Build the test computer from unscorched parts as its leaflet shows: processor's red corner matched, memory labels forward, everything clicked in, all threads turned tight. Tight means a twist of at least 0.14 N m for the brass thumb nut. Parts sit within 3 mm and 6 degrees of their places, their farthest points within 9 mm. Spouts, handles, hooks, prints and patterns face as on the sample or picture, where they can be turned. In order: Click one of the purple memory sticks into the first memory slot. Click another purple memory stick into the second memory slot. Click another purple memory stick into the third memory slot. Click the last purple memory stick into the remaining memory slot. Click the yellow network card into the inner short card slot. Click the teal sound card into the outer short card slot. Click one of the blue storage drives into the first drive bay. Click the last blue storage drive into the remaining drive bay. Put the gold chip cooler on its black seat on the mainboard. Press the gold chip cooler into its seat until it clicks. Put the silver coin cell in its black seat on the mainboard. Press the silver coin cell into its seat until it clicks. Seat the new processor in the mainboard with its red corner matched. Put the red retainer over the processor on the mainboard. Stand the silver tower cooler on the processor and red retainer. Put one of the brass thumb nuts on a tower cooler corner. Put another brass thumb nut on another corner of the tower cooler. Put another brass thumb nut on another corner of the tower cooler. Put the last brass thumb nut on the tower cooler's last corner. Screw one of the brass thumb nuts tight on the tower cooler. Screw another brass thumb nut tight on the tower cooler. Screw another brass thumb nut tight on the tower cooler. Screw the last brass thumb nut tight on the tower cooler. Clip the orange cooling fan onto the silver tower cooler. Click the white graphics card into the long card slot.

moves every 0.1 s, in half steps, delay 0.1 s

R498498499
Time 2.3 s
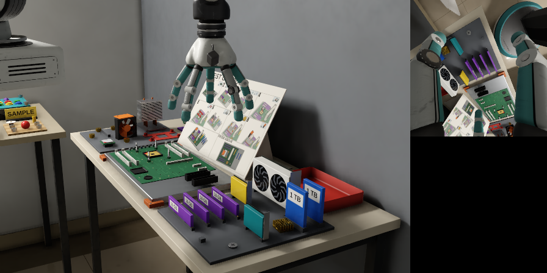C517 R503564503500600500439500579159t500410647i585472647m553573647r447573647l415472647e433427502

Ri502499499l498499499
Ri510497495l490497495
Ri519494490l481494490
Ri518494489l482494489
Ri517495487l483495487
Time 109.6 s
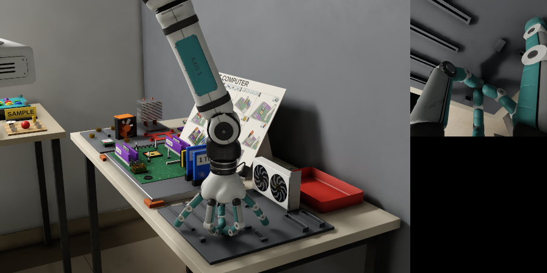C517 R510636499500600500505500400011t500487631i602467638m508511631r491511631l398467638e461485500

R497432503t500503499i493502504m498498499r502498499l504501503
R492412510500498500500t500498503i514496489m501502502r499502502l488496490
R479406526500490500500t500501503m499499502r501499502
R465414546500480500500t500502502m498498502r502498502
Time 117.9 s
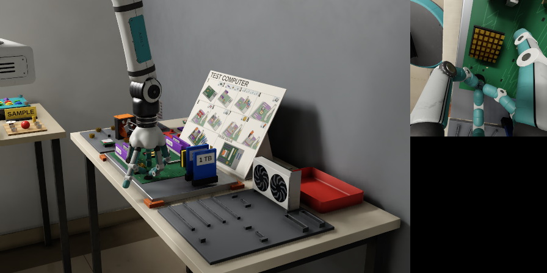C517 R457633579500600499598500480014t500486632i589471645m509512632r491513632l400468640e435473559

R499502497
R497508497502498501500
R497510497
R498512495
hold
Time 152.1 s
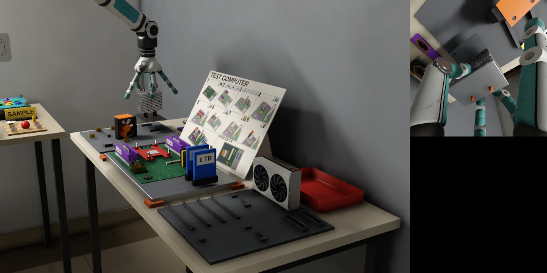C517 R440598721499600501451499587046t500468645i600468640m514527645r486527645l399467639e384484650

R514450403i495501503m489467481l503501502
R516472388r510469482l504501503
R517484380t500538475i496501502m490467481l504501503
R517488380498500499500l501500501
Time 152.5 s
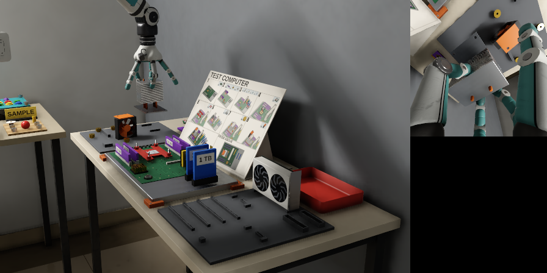C517 R444590699499600501451499587046t500467645i595469643m514526645r485526645l402468641e386465638

R517490378i498501501m491467481r509469482l498499498
R517492378i498501501r508469483
R517492378
R517492378i498501501m493467482
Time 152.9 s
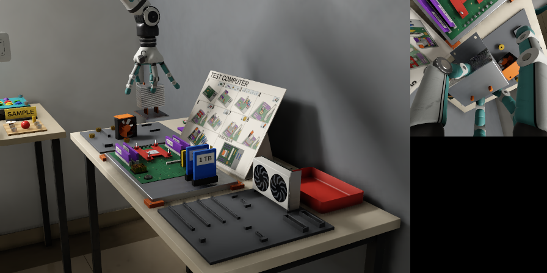C517 R448589673500600501451499587046t500467645i592470644m514526645r485526645l405469643e389455626

R517490378r507468483
R517492380
R516502386
R515514396t500539474i499500500m494466482r506468483l495499497
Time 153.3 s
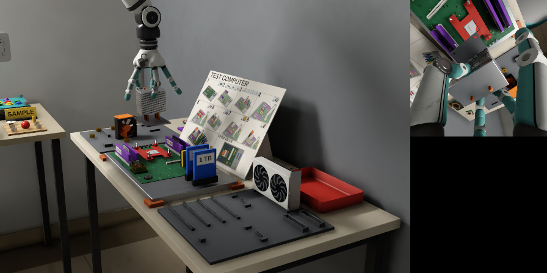C517 R452588646500600501451499587046t500467645i591471645m514526645r485526645l405469643e391449613

R511534423
R506552453i499500500m495466482r505468484
R500550478
R498534493m496466483r504468484
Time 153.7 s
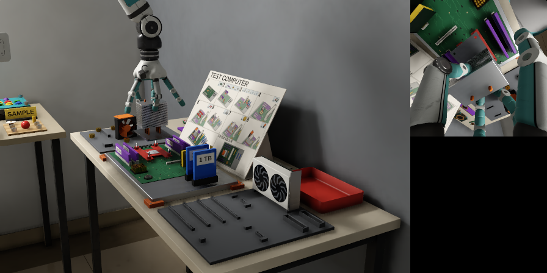C517 R454597631499600500451499587046t500467645i589471645m515526645r485526645l401468641e397454609

R499514497
Rm497466483r503468484
hold
Rm498466483r502468485
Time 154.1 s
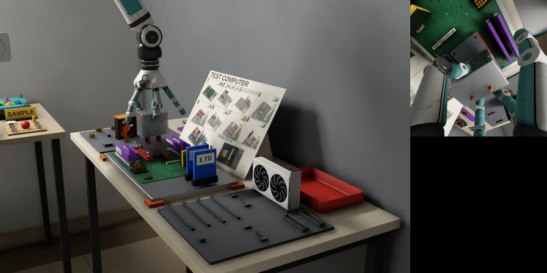C517 R454601631500600500451500587046t500467645i589471645m515526645r485526645l401468640e398455609

hold
Rm499466483r501468485
R497496501
Rr500467485
Rm500465483
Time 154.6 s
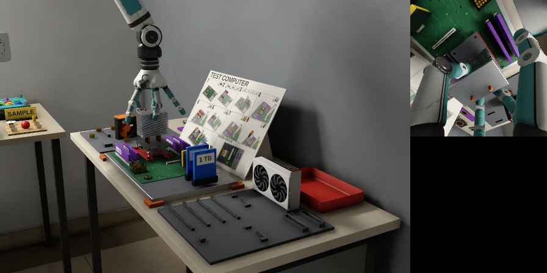C517 R454601631500600500451500587046t500467645i589471645m515526645r485526645l401468640e398455610

R498496499
Rm501465484r499467485
hold
R498498499
R496506499m502466483r497467485
R494512498501500498500
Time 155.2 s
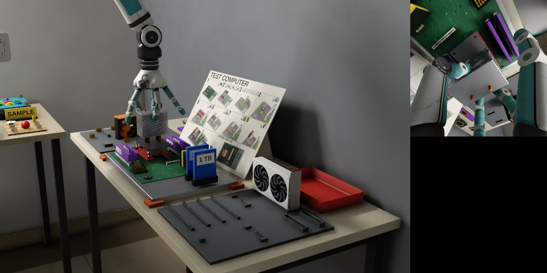C517 R453602631500600500451500587046t500467645i589471645m516525645r484525645l401468640e398456610

R496516499
R498516499
R498516499
R498510499
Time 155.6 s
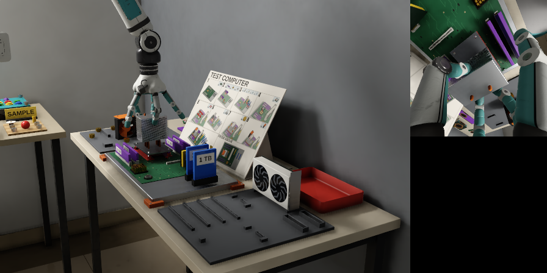C517 R453606631500600500451500587046t500466645i589471645m515525645r484525645l401468640e400459611

hold
hold
Rt500523489m498482493r502483493
R499494497t500501500m500500501r501500500
R499476497t500499500m501500500r499500500
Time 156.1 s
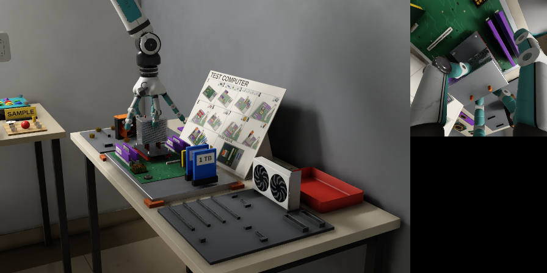C517 R453607631500600500451500587047t500465646i589471645m515525645r484525645l401468640e400459611

R499458497m501500500r499500500
R498450499t500501499m501500499r499500500
R498456499t500500499r499500499
R498474499t500495500i510497495m506506500r495506500l495498496
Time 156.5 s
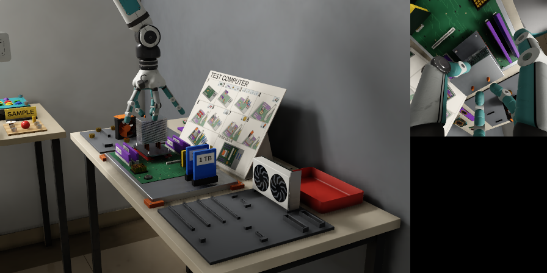C517 R453599631501600500451500587049t500464646i589471645m516526645r483526645l401468640e396453609

R499490497t500491501i516495491m509509501r492509501
Ri515495490l490497492
Rt500497501i511496491r495504501
Rt500511501i493502504m493490501r506489501l497499497
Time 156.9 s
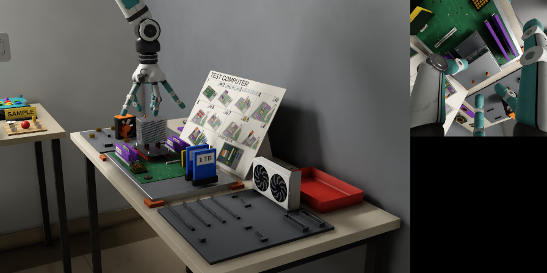C517 R453597631500600500451500587069t500456646i604466636m524534646r476534646l395466636e396452609

Rt500518503i484505509m495491503r507490501l509503506
Rt500519501i478508512m489484495r508489500l513504509
Rt500518499i477508510m487482491l522507513
Ri476508508m487482490l523507511
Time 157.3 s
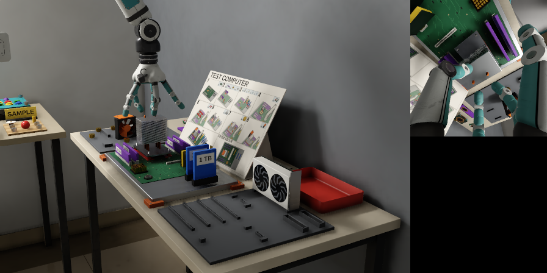C517 R453597631500600500451500587038t500475649i588472645m515521645r483524647l407470644e396452609

Ri476508506m488484488l524508509
Ri476508503m489485486l525508507
Ri475508501m490486485l525508505
Ri476508499m491487484l525508502
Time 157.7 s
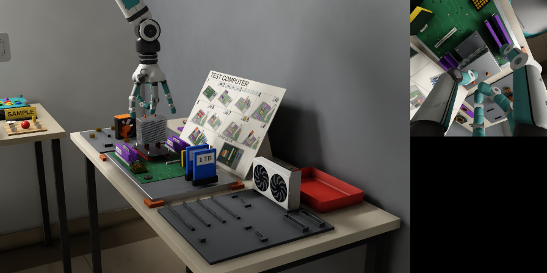C517 R453597631500600500451500587013t500484647i558481652m500501630r484522647l436479656e396452609

Ri476508497m492489483l520507501
Ri479506495m493490482l515505499
Ri486504495m494492481l513504498
Rm496494484l510503498
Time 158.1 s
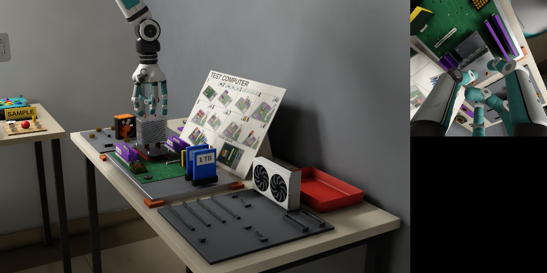C517 R453597631500600500451500587023t500484647i533490650m491488612r484522647l459487657e396452609

R497496501i497501499
R491488507500502500500m499499493l505502498
R479484515501504503500l505502498
R452494539504508506500l505501498
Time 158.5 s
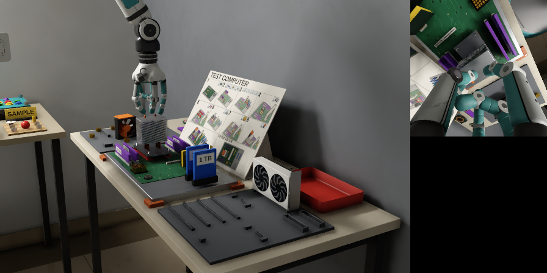C517 R452595633500600500452500588027t500484647i525492647m488483595r484522647l471491655e394450610

R429512562506514507500l505501498
R415524576505516508500m500500499l505501498
R409526580507518509500l505502498
R406526581507518509500l504502498
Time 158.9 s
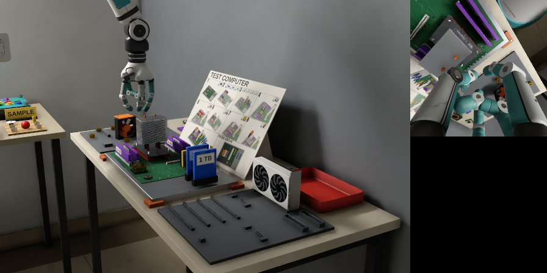C517 R436598647495600504462494592027t500484647i525492647m487483594r484522647l476492652e390450619

R405526579507518509500l503501498
R407526580509518510500l503501498
R409526580509518510500l503501498
R408528582509516510500l503501498
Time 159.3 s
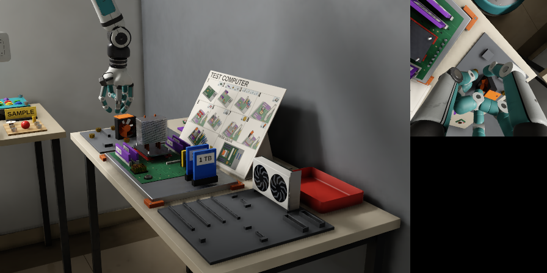C517 R417604664490599510474488596027t500484647i525492647m487483593r484522647l480494650e385452627

R409530580507516509500l503501498
R419542571507516509500l502501498
R429556560508514507500
R451572543507510505500
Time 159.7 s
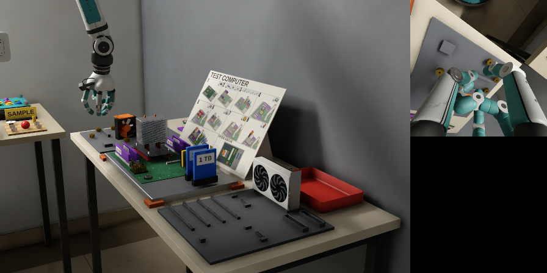C517 R396614683484597516489482598027t500484647i525492647m487483593r484522647l484495647e378461643

R471580525505506504500
R487568510
R497544501
R501520498
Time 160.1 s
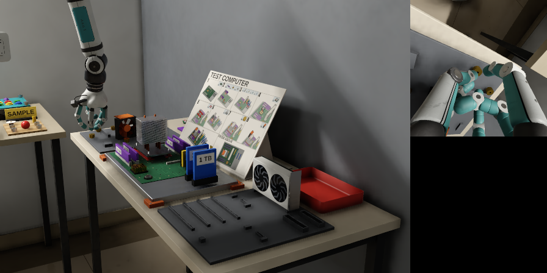C517 R390628689483597519493480598027t500484647i525492647m487483593r484522647l484495647e379472648

hold
hold
hold
hold
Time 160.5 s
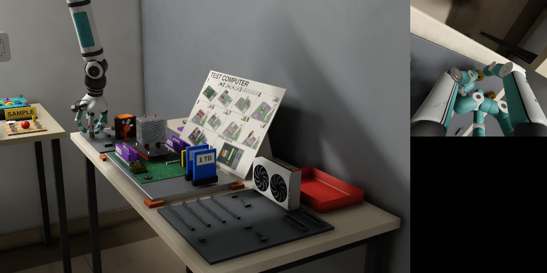C517 R390631689483597520493479598027t500484647i525492647m487483593r484522647l484495647e380474649

hold
hold
R500498496
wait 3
R501508498
R499516497
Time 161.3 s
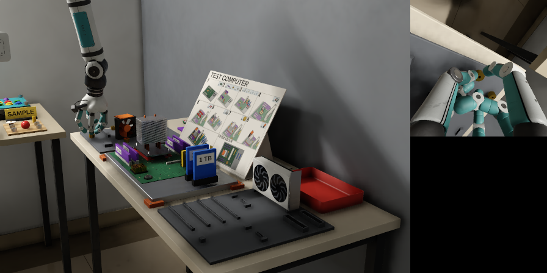C517 R390632689483597520493479598027t500484647i525492647m487483593r484522647l484495647e380475649

R499520497
R501518498
R499510497
R499502497
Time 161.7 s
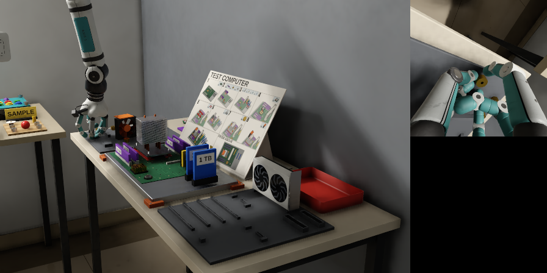C517 R390635688483597519493479598026t500485646i525492647m487483593r484522647l485495647e381478650

Rt500497500
Rt500496501l500499500
Rt500495501i494502500r503495501
Rl500498501
Rt500495502r503495501l499498501
Rt500496502i494502500r504495500
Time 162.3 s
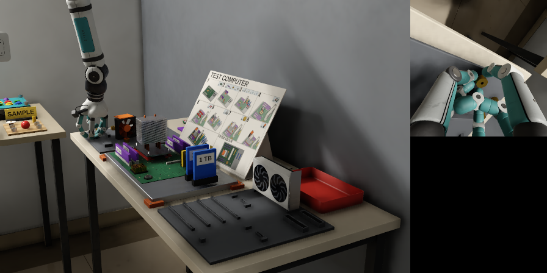C517 R390635689483597520493479598025t500483646i521493647m487483593r487518648l485495646e381478650

Rt500498503i494502500r504495500l498499501
Rt500499503i494502500r504495500l497499501
Rt500499502i494502500r504494499l497500501
hold
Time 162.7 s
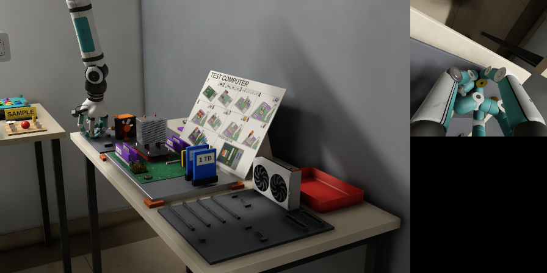C517 R390635688483597520493479598021t500484647i516494648m487483593r489515649l484494647e381478650

Rt500499499i492503497l501501499
R499502497i491505496l502501499
Rt500498498i491505496
Rt500499499
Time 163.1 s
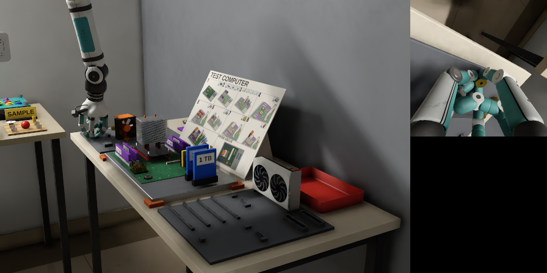C517 R390635688483597520493479598021t500484646i515494649m487483593r489513650l484495646e381478650

Rt500500501
R501498498r505495497
R501484498l499500500
R499464497
R500434496
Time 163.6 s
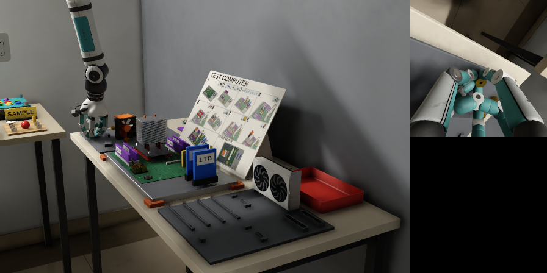C517 R390634689483597520493479598022t500483647i514494649m487483593r488513650l485495646e381477650

R505412493
R517404483
R531404471
R552416456500502500500
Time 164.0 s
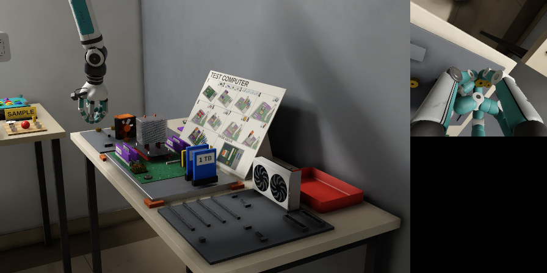C517 R393614686483597520493479597022t500484647i514494649m487483593r488514650l484495646e378458641

R568434441
R582452427
R591464420497500501500
R594468419497502501500
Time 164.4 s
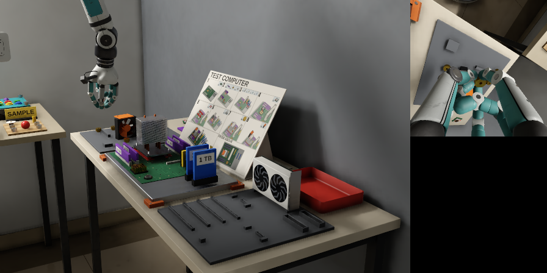C517 R406602675483597520494479597022t500484647i514494649m487483593r488514650l484495646e382451630

R594470419
R594470419
R596470419501502498500
R596470419
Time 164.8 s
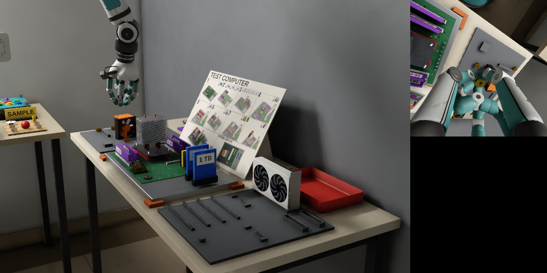C517 R430594655483597520495479598022t500484647i514494649m487483593r488514650l484495646e391449614

R595470417
R592470418
R591474420498502499500
R588488423
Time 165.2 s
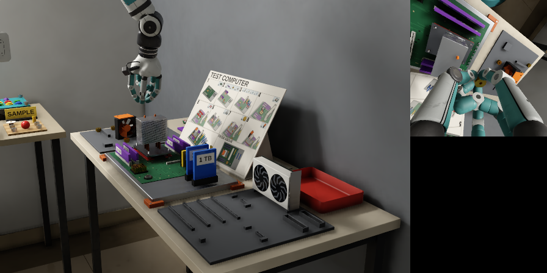C517 R451588636483597520496479598022t500484647i514494649m487483593r488514650l484495646e398452603

R581506431
R562534447
R540556464
R520566482
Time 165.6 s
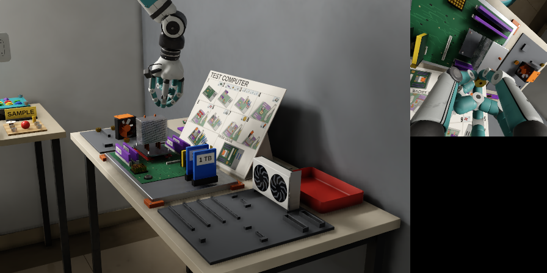C517 R466591624483597520497479598022t500484647i514494649m487483593r488514650l484495646e404459597

R507566492
R499562497
R498560499
R498560499
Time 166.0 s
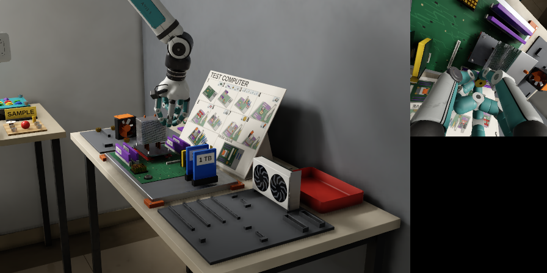C517 R469607621483597520497480598022t500484647i514494649m487483593r488514650l484495646e411473597

R496558499
R498548499
R498536499
R498518499
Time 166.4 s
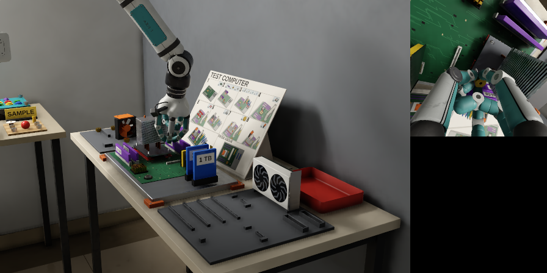C517 R469619621483597520496480598022t500484647i514494649m487483593r488514650l484495646e414482597

hold
hold
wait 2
R497498501
R497498503
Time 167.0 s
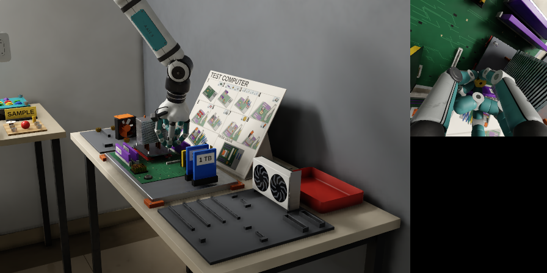C517 R469621621484597520497480598022t500484647i514494649m487483593r488514650l484495646e414483597

hold
hold
hold
R496504499
R496512500502500501500
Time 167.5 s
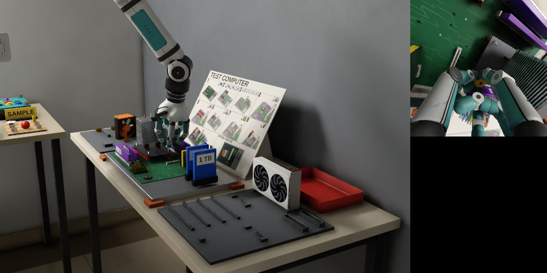C517 R469621621484597520497480598022t500484647i514494649m487483593r488514650l484495646e414483598

R497516501
R500514500
R498508499
hold
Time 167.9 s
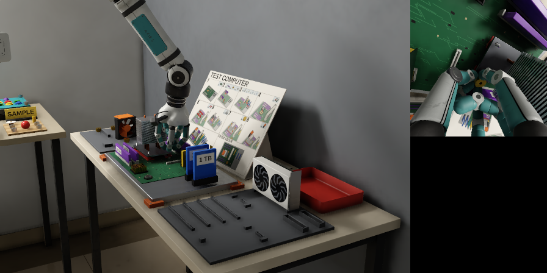C517 R469625621483596520497479598022t500484647i514494649m487483593r488514650l484495646e415486598

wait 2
Ri506498500r496505501
Rr497505500
Rr497505500
Ri506499500r498505500
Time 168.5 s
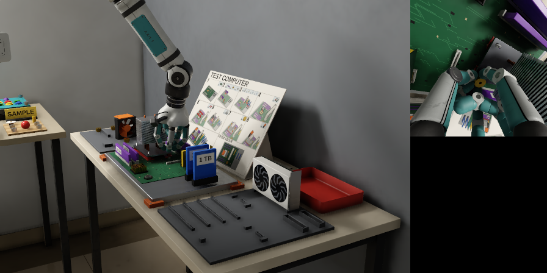C517 R469625621483596520497479598024t500484647i518492648m487483593r485517650l484495646e415486598

Ri505499500r500502499
Rr500500499
hold
Rr500499500
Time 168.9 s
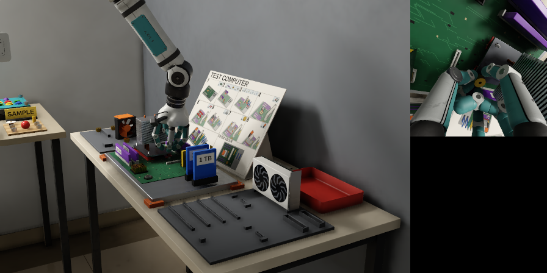C517 R469625622483596520497479598026t500483647i523491649m487483593r485519649l484495646e415486598

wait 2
R498482499
R498462499
R500434500
R498408499i501500499r500502499
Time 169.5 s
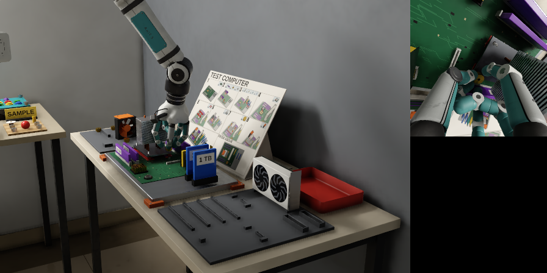C517 R469619621483596520497479598025t500483647i523491649m487483593r485518649l484495646e413479597

R495394502r499503499
R490392509i502501499r499503499
R475406531500496500500r500502499
R456428554500492500500i501500499r500501499
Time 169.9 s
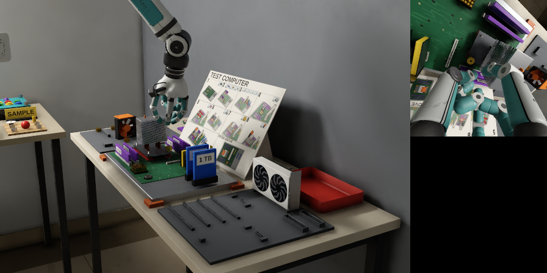C517 R468597623484597520496479598027t500483647i524492647m487483593r484521648l484495646e405462598

R439470575499490502500
R429510588499488502500
R426532591500488500500
R427538589500488500500
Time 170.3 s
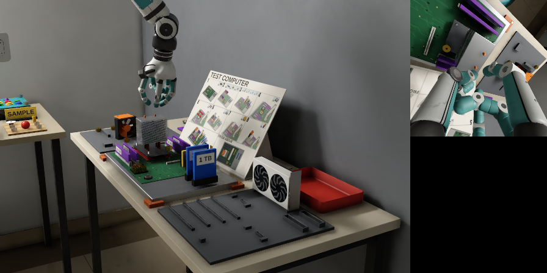C517 R454593641482597518488479597027t500483647i525492647m487483593r485521647l484495646e399457609

R425540589502488501500
R425542587502488501500
R431544585500490500500
R435552578500490500500
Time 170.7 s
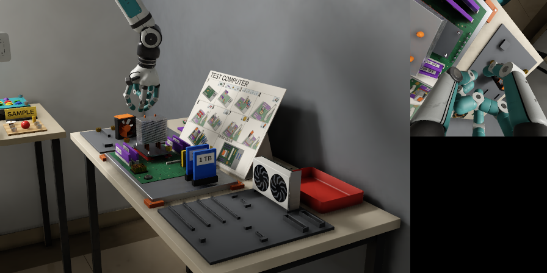C517 R438603661480597516480480596027t500483647i525492647m487483593r484521647l484495646e396461622

R447564563502492501500
R460576549502494501500
R473584530503496499500
R485582516503498499500
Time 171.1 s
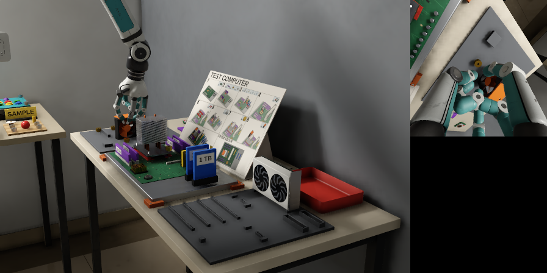C517 R427618674479597515474480594027t500484647i525492647m487483593r484521647l484495646e396474633

R494562504
R498540499
R499518497
hold
